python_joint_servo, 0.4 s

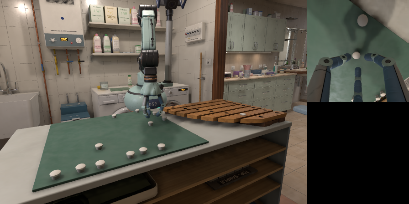R joints 22 38 97 2 40 -24, 487 -205 65, 1 -1 -100, 100 0 1, 38, tips 0 -27 147, 23 14 146, -23 14 146. Torso joints 317. Base. Camera 1203 -534 294, -88 42 -21, 43 90 -3
arm.servo_j([0.392, 0.668, 1.699, 0.039, 0.690, -0.416])
arm.gripper.move(0.038)
arm.move_thumb(0.000, -0.027, 0.147)
arm.move_index(0.023, 0.014, 0.146)
arm.move_middle(-0.023, 0.014, 0.146)
torso.move(0.317)
base.move(0.000, 0.000, 0.000)

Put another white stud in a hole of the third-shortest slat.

arm.servo_j([0.405, 0.682, 1.691, 0.041, 0.693, -0.436])
arm.gripper.move(0.039)
arm.move_thumb(0.000, -0.028, 0.147)
arm.move_index(0.023, 0.013, 0.146)
arm.move_middle(-0.023, 0.013, 0.146)
